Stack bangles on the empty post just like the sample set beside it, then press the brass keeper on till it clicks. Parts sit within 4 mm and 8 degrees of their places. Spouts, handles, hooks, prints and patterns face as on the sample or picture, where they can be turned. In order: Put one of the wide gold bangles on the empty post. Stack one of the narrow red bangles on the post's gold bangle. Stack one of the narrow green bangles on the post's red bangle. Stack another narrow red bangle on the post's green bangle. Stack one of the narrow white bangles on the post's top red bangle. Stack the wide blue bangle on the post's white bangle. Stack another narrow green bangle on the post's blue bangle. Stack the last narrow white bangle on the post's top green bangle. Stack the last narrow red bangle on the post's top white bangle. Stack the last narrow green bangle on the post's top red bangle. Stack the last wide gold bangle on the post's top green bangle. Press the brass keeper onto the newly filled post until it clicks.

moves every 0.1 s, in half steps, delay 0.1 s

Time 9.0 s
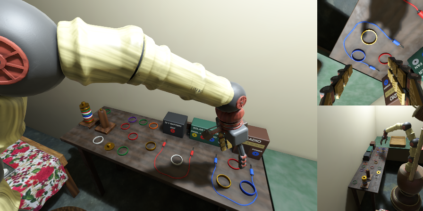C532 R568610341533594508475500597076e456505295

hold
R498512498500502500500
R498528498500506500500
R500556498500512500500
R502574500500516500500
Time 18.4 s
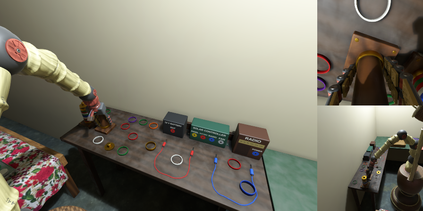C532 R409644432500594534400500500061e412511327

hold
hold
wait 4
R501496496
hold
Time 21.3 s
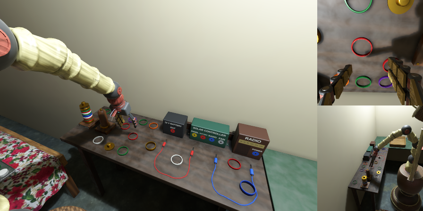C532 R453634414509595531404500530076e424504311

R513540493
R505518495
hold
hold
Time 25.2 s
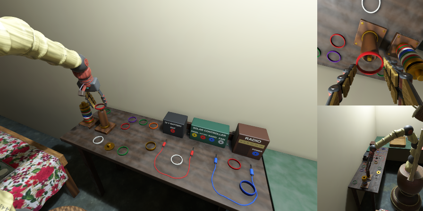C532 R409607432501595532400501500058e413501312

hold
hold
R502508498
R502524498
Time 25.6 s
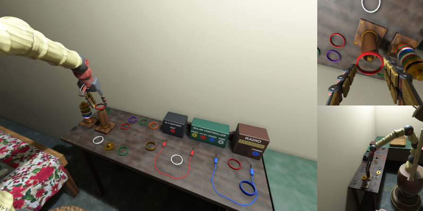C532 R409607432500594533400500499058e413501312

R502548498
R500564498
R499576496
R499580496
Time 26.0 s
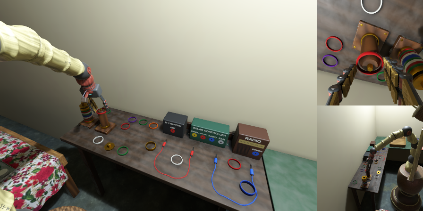C532 R409618432500595532400500499058e413503315

R499578496
R501576496
R502562498
R502548498
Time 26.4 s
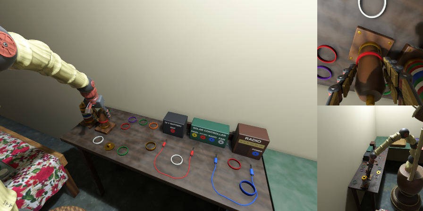C532 R409634432500595532400500499058e412508322

R500530498
R499518496500500500518
hold
R499498496
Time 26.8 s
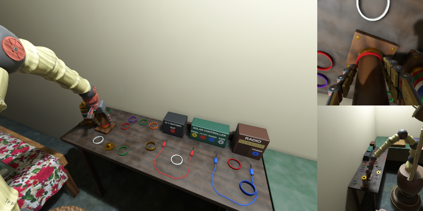C532 R409640432500595533400500499058e412510326

hold
hold
hold
hold
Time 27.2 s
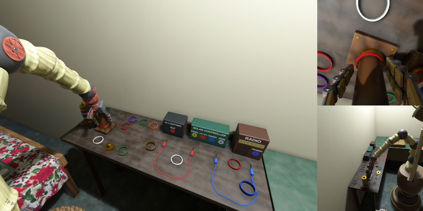C532 R409641432500595532400500499074e412510326

hold
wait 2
R500478498
R500454498
R502418498
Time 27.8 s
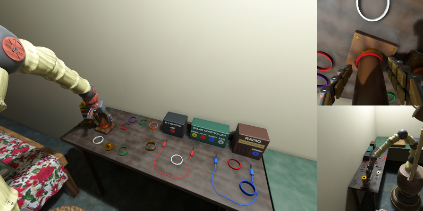C532 R409640432500595532400500499076e412510326

R503398493
R506384491500502500500
R514390481500504500500
R534414456498506500500
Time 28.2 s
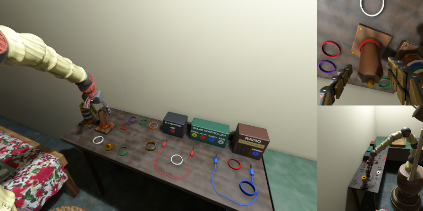C532 R409622431500594533400500500076e413504317

R554448432498510500500
R565488417498512500500
R568520413498512500500
R568544415498512498500
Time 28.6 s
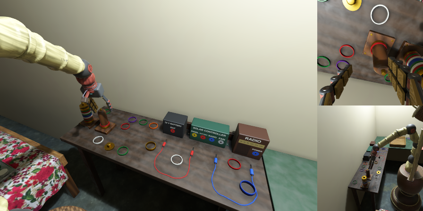C532 R418610420501595533400499506076e415499303

R567552417498512498500
R565556417498512498500
R564556415498512498500
R565556417498512498500
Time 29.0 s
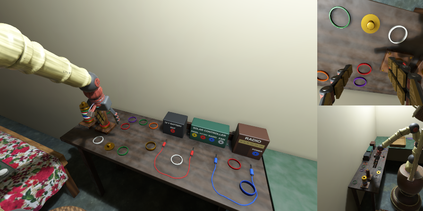C532 R432621404504595531401499514076e417498294

R561556420498512500500
R552560432498510500500
R540564447498508498500
R524554469500506498500
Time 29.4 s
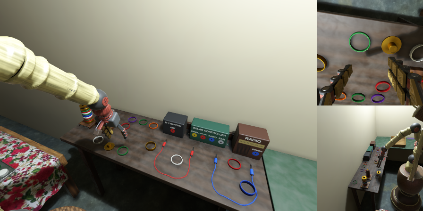C532 R444633388505595530402499521076e418499290

R513540483e509506527
R505518493e506502519
Re505500513
hold
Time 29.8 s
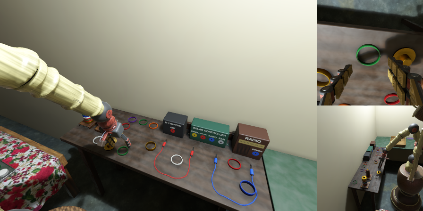C532 R447642384507595530403500524076e420501294

hold
hold
R502512498
R503526495
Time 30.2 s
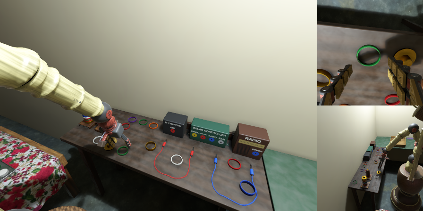C532 R447642384507595530403500524076e420500294

R503534495
R502526498500500500479
R499516496
R499508496
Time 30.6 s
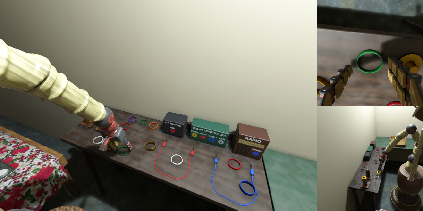C532 R447648384507595529403500524076e422502298

hold
hold
hold
hold
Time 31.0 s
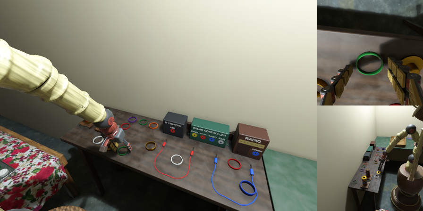C532 R447649384507595529403500524072e422503299

hold
hold
hold
R500476500
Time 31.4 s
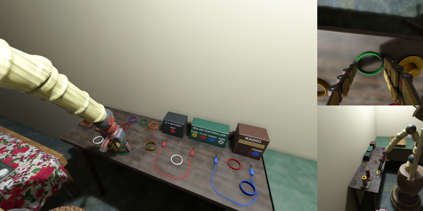C532 R447649384507595530403500524058e422503299

R496452503
R483424518500496500500
R468412535500494500500
R451412559500492500500
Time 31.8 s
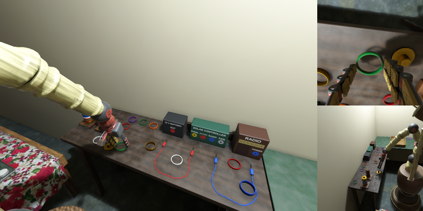C532 R445639386507595530402500522058e420501294

R441422571500490500500
R434432579500488500500
R435432581500488502500
R434432579502488502500
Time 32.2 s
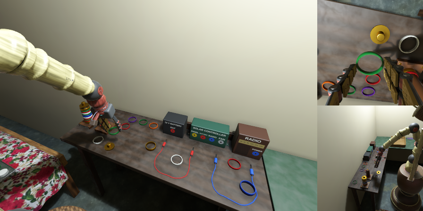C532 R434624401506595529401501516058e417498294

R434432579502488502500
R432432579502488502500
R432436579500488502500
R436454576500488502500
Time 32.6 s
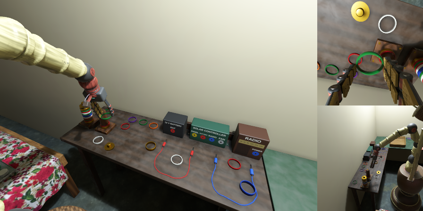C532 R421611417503595530400501508058e416498301

R443472571502488502500
R456488554502490502500
R470494535
R484498513
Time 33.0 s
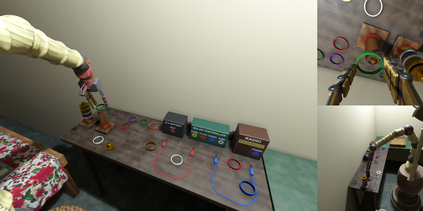C532 R410607431500595530400500500058e413500312

hold
hold
hold
hold
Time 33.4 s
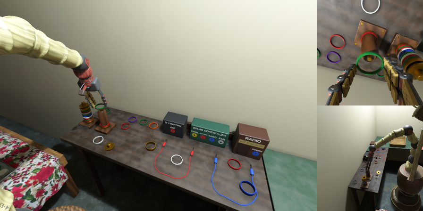C532 R409607432500595531400500500058e413501313

R502512498
R502530498
R502558498
R500576498
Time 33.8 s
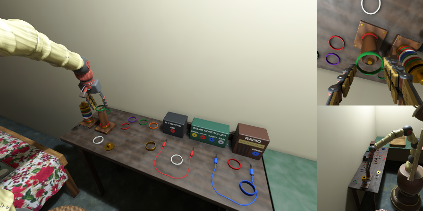C532 R409611432500595530400500500058e413502315

R500590498
R500590498
R499580496
R501566496
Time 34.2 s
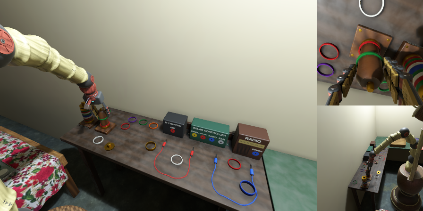C532 R409630432500595530400500500058e412506322

R501544496
R500524498500498500518
R500506498
hold
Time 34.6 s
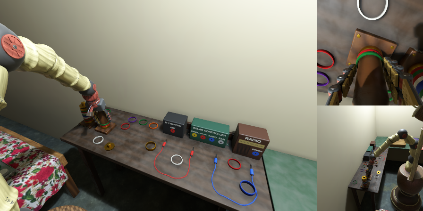C532 R409638432500595530400500500058e412509326

hold
hold
hold
hold
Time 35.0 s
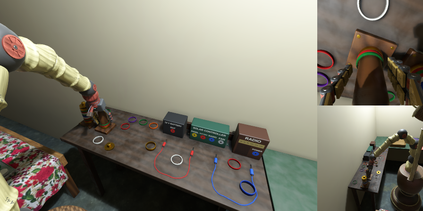C532 R409639432500595530400500499076e412509327

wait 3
R500476498
R500452498
R500416498
R503394495502502500500
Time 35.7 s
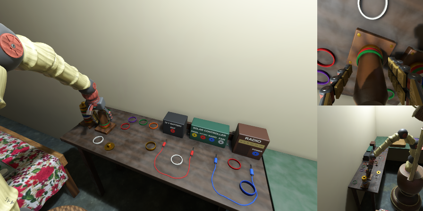C532 R409635432500595530400500499076e412508325

R512382498502510500500
R522388500500518500500
R535416503500530500500
R544444505500538500500
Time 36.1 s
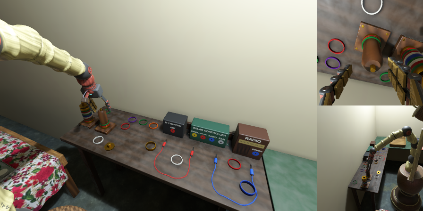C532 R411614432502595531400500505076e413502316

R550474504500542500500
R550490504502540498500
R550510504502540498500
R550524504502542498500
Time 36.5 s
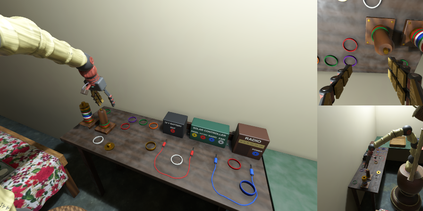C532 R420607433510595530405500532076e414502315

R552546504502542500500
R550564504504542497500
R547582503504540497500
R546594503502538498500
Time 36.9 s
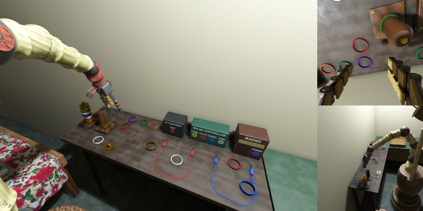C532 R430616435518595527418500558076e415505321

R539596502502532500500
R531592502502526500500
R518570498502514498500
R508546498502506498500
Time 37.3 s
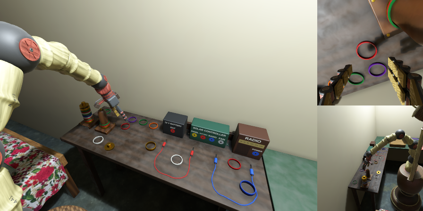C532 R438635436525594522434500575076e417512332

R500518498
hold
hold
hold
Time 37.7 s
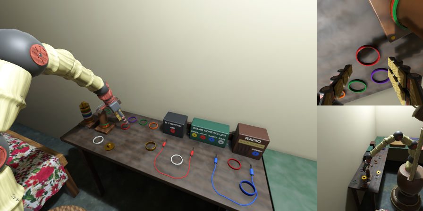C532 R439642436526594522436500577076e417515335

hold
R505512495
R507526493
R507536493
R502528498500500500479
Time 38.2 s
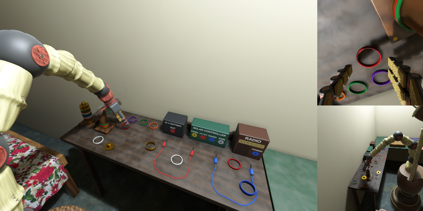C532 R440644435526594521436500577076e417516336

R500518498
R500506498
R499500496
hold
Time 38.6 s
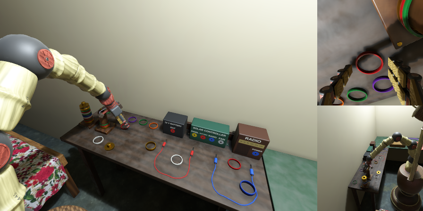C532 R440649435526594521436500577076e418518338

hold
R502496498
hold
hold
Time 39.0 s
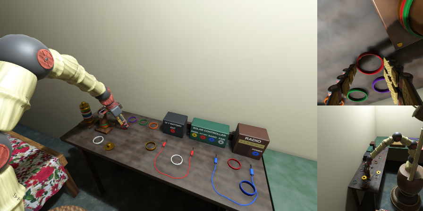C532 R440649435526594521436500577058e418518338

hold
R500482498
R498462498
R491428498500496500500
R482408493500490500500
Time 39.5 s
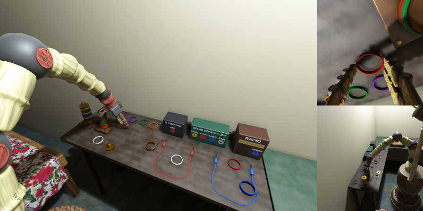C532 R440646435526594521436500577058e417517337

R470396494500484500500
R458398492500478500500
R451400492500472500500
R447404492500470500500
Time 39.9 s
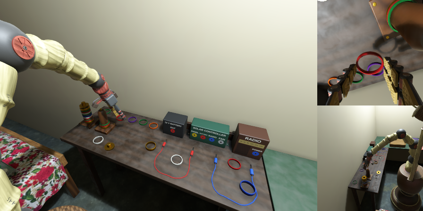C532 R435628434524594524429500570058e416509327

R443412491498468502500
R439424490498466502500
R437446490498464500500
R437466490500464500500
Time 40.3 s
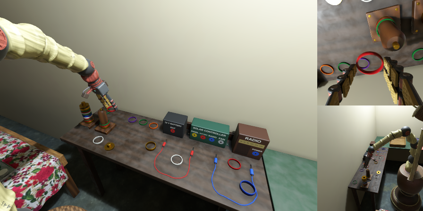C532 R423611433518594529415500553058e413503317

R443484491500468500500
R452490493500472502500
R464498493500480502500
R476500495500486500500
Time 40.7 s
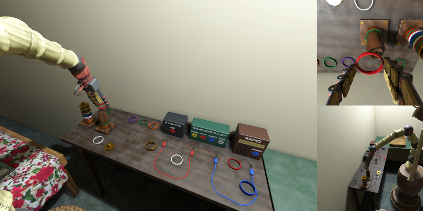C532 R412607432511594532405500532058e411501313

R489500496500492500500
hold
R502496498
hold
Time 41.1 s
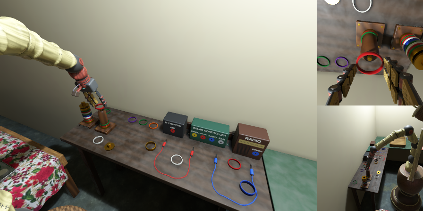C532 R409607432509594533403500525058e411501312

hold
R499510496
R497530496
R499558496
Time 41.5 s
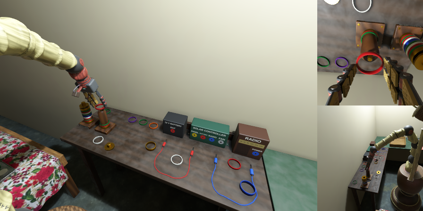C532 R409609432509594533403500526058e411501313

R500574498
R501586496
R499584496
R499572496
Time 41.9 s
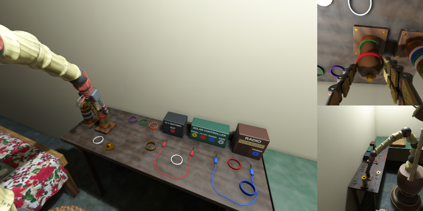C532 R409624432509594532403500526058e411504318

R500554498
R500534498
R501520496500500500518
hold
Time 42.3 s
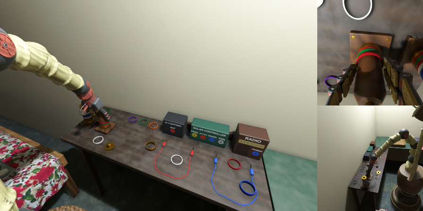C532 R409635432509594532403500526058e410508324

R502500498
hold
hold
hold
